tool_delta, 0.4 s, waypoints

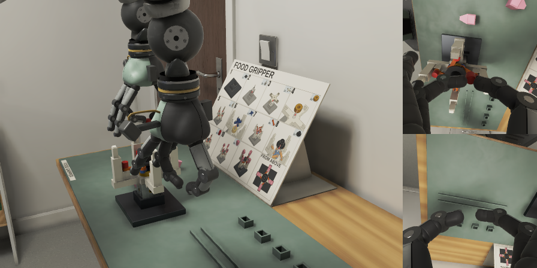R -36 296 610, 1 100 0, -67 1 75, 14, tips 0 -17 129, 23 102 129, 0 15 131, -23 102 129. L -130 284 937, 0 100 0, 88 0 47, 8, tips 0 14 129, 23 -77 145, 0 -11 131, -23 -77 145. Base. Camera 479, -1 32 95, 100 4 0

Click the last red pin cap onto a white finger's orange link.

R500499500500500500501t500500500i500500500m500500500r500500500 L417473503500499499492t500486491i500500500m500522485 B500500500
